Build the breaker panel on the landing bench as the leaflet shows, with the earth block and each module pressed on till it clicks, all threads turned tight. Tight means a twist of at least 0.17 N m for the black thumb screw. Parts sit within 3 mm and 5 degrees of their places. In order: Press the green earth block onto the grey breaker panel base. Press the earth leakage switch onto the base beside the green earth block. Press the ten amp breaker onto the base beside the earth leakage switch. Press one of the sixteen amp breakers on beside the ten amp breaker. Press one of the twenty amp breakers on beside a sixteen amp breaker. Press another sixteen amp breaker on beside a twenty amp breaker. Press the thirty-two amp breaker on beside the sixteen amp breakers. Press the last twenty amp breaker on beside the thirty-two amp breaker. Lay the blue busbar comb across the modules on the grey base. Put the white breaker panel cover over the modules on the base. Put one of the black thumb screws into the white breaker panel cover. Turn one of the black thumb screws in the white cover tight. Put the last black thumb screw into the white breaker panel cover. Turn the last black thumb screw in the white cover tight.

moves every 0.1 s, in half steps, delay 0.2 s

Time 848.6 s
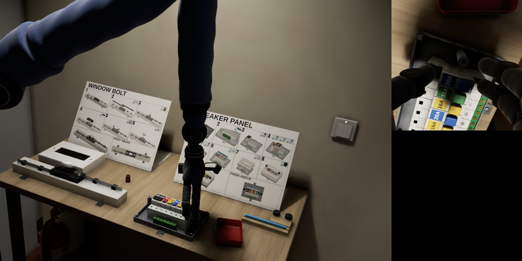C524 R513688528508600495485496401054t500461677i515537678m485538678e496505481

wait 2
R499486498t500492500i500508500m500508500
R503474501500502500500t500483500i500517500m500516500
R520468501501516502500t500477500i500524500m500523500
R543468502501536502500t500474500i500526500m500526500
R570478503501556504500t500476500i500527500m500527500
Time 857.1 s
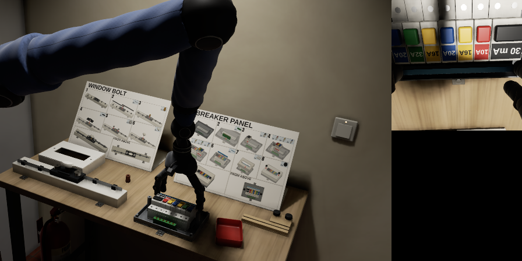C524 R501690544503600506413500549135t500420677i515580678m485575679e504528460

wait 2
Rt500503501i500495501
Rt500501500i500499500
Rt500499500i500501500m500501500
Rt500498500i500502500m500503500
Rt500496500i500503500m500504500
Rt500495500i500504500m500505500
Rt500495500m500507500
Rm500506499
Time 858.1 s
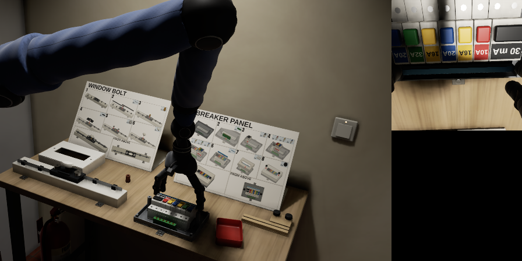C524 R501690544503600506413500549140t500418677i515583678m485578679e503528460

Rt500498500
Rm500502499
hold
hold
hold
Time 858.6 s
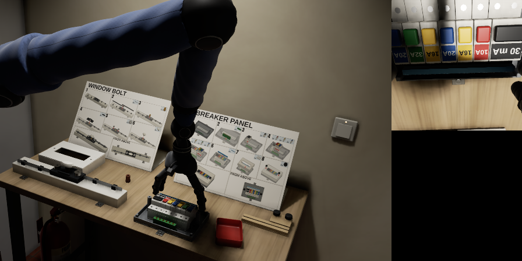C524 R501690544503600506413500549152t500412677i515586678m485586678e503528459

Re501490519
Re498476533
R498498501e497472538
Re497476536
Re496476534
